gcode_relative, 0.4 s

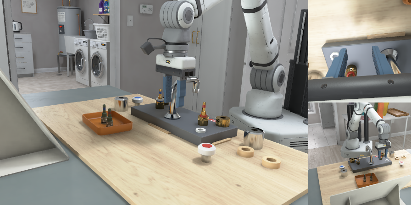R 543 308 920, -1 0 -100, 41 -91 0, 43. Camera 765 1055 1117, -21 -94 -26, -98 21 3

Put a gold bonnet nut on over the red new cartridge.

G91 G1 X-57.2 Y36.9 Z-24.7 A-0.3 B-0.1 C0.0 S42.8
